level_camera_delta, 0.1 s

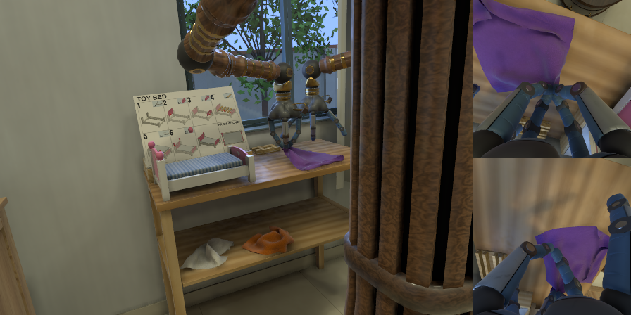R 311 304 1382, 0 100 0, -20 0 -98, 0, tips 0 -8 178, 131 0 168, 1 9 179, -131 0 168. L 176 305 1278, 1 100 0, -11 0 -99, 0, tips 0 11 178, 10 2 176, 1 -8 179, -10 0 179. Base. Camera 1144, -2 26 97, 100 8 0

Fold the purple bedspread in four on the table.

R506502507500495500533t500479501i513500491m499520500r488500492 L499502500502500494500t500482489i476498483m499529479r530500479 B500500500
